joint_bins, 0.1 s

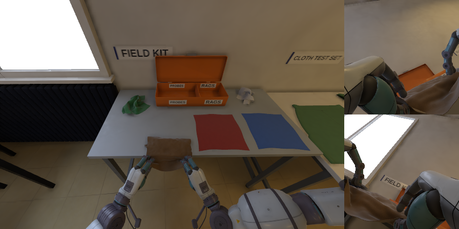R joints 66 52 -115 122 -85 -77 120, 463 -65 816, 81 38 -45, 40 20 89, 16, tips 22 41 152, 30 77 154, 6 78 154. L joints -7 36 -22 123 43 23 -27, 465 111 823, 81 -39 -44, -40 19 -90, 14, tips 22 -41 153, 30 -76 154, 6 -74 154. Torso joints 481. Base. Head 0 45. Camera 197 0 1446, 71 0 -71, 0 -100 0

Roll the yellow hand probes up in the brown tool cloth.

129 129 128 129 129 129 128 25 128 129 129 128 127 128 128 127 129 127 127 129 130 134 125 122 17 128 128 128 128 130 128 128 129 128 128 128 128 128 128 128
